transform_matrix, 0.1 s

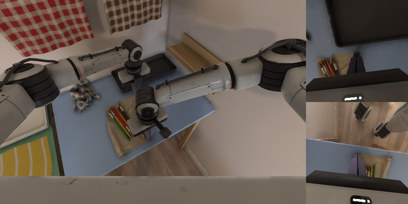R 346 18 18, 0 0 -100, -50 87 0, 2. L 567 82 20, 2 2 -100, 50 -86 -1, 2. Base. Head 0 56. Camera 141 0 573, 56 0 -83, 0 -100 0
right matrix: -0.867 -0.499 -0.001 0.346 -0.499 0.867 0.004 0.018 -0.001 0.004 -1.000 0.018; gripper: 0.002
left matrix: 0.864 0.503 0.023 0.567 0.502 -0.865 0.024 0.082 0.032 -0.009 -0.999 0.020; gripper: 0.002
base: 0.000 0.000 0.000
head: 0.000 0.976

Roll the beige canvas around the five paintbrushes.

right matrix: -0.867 -0.499 -0.003 0.346 -0.499 0.867 0.003 0.018 0.001 0.004 -1.000 0.019; gripper: 0.017
left matrix: 0.865 0.502 0.024 0.567 0.501 -0.865 0.024 0.082 0.033 -0.009 -0.999 0.020; gripper: 0.017
